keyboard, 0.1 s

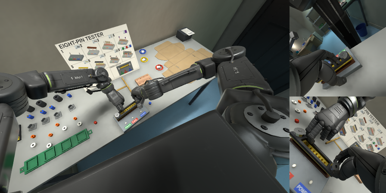R -43 542 304, 0 100 -1, -73 1 68, 20, tips 13 22 104, 21 54 105, 6 54 105, -9 36 47, -18 35 43. L -154 550 259, 1 100 0, -71 1 70, 42, tips 13 -12 105, 20 -67 105, 5 -67 105, -8 -34 55, -18 -33 50. Base. Camera 1435, 0 86 51, 100 0 0

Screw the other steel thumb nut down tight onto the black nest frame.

R> s1 x15 L> z3
